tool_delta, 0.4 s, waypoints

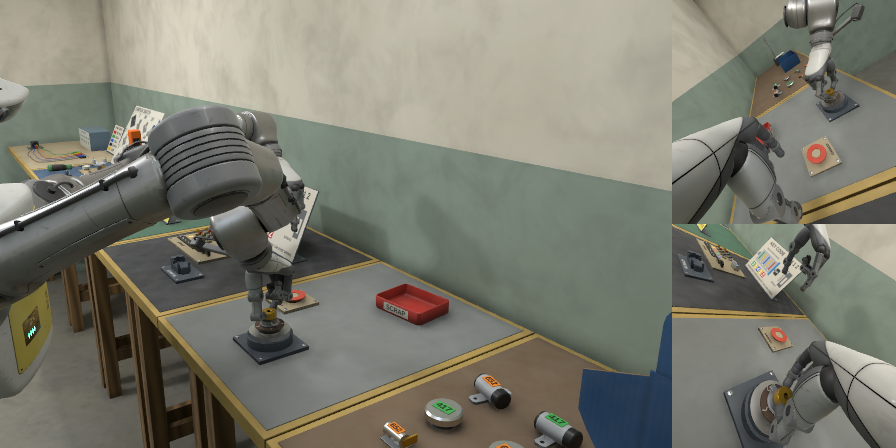R -132 492 1041, -1 100 0, 43 1 90, 14, tips 16 30 122, 18 71 124, 7 48 68, -11 46 60. L -126 397 1330, 1 100 -2, -68 2 74, 44, tips 12 -9 134, 16 -93 135, 7 -47 80, -10 -43 71. Base. Camera 556, 0 29 96, 100 1 0

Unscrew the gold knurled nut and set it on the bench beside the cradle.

R499501499500500591505t499496500i499503500m500500499r500499500 L500500500500500500499i500500500m500500500r500500499 B500500500
